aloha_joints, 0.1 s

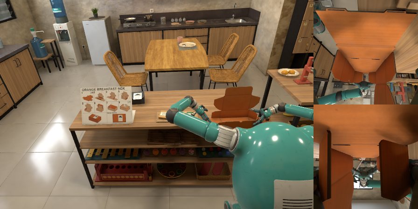R joints 76 65 -58 87 -32 52 -1, 543 -91 850, -2 93 -37, -100 -5 -6, 126, tips 0 -87 137, 12 81 142, -12 83 141. L joints 89 80 -70 88 -43 61 12, 543 211 858, -1 -71 -70, 100 -1 0, 126, tips 0 97 130, 12 -96 133, -12 -96 132. Torso joints 388. Base. Camera -726 520 1813, 84 6 -54, 3 -100 -6
[1.546, 1.391, -1.222, 1.540, -0.748, 1.067, 0.216, 1.00, 0.000, 0.097, 0.130, 0.012, -0.096, 0.133, -0.012, -0.096, 0.132, 1.321, 1.138, -1.017, 1.510, -0.563, 0.914, -0.012, 1.00, 0.000, -0.087, 0.137, 0.012, 0.081, 0.142, -0.012, 0.083, 0.141, 0.388, 0.000, 0.000, 0.000]

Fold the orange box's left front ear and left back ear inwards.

[1.539, 1.381, -1.219, 1.539, -0.742, 1.058, 0.213, 1.00, 0.000, 0.097, 0.131, 0.012, -0.096, 0.133, -0.012, -0.096, 0.133, 1.321, 1.137, -1.017, 1.510, -0.563, 0.913, -0.013, 1.00, 0.000, -0.087, 0.137, 0.012, 0.079, 0.143, -0.012, 0.082, 0.141, 0.388, 0.000, 0.000, 0.000]
